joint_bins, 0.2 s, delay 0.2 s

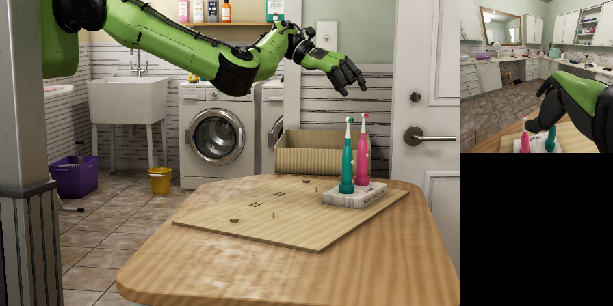R joints 14 62 94 -108 120, 421 -662 1139, 30 -51 -81, -61 -76 25, 39, tips 15 9 124, 15 84 125, 6 43 74, -10 40 66. Torso joints 798. Base. Camera -1165 -1051 1292, 89 41 -19, 41 -91 -1

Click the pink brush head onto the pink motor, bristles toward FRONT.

113 136 144 128 116 104 128 128 128 128 128 128 128 128 128 128 128 128 128 128 128 128
